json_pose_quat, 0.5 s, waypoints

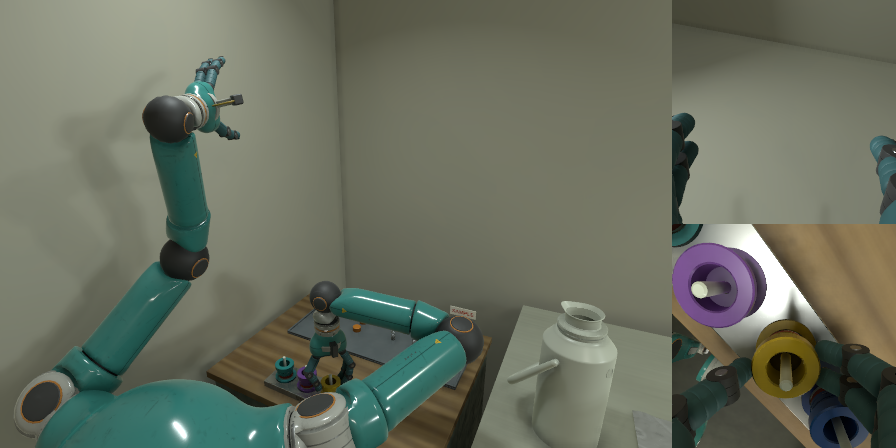R 429 -181 62, 0 1 -100, 53 -85 0, 45, tips 0 -31 145, 12 31 146, -12 31 146. L 461 9 731, 100 2 8, 8 -12 -99, 126, tips 0 75 145, 12 -74 147, -12 -74 147. Base. Camera -383 -354 756, 93 16 -33, 15 -99 -5
{"right": {"position": [0.429, -0.181, 0.062], "rotation": [0.003, -0.961, -0.276, -0.001], "gripper": 0.045, "thumb": [0.000, -0.031, 0.145], "index": [0.012, 0.031, 0.146], "middle": [-0.012, 0.031, 0.146]}, "left": {"position": [0.461, 0.009, 0.731], "rotation": [0.492, -0.512, 0.445, -0.546], "gripper": 0.126, "thumb": [0.000, 0.075, 0.145], "index": [0.012, -0.074, 0.147], "middle": [-0.012, -0.074, 0.147]}, "base": [0.000, 0.000, 0.000]}

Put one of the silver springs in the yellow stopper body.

{"right": {"position": [0.451, -0.193, 0.099], "rotation": [0.004, -0.961, -0.276, 0.000], "gripper": 0.029, "thumb": [0.000, -0.023, 0.145], "index": [0.012, 0.023, 0.147], "middle": [-0.012, 0.022, 0.146]}}
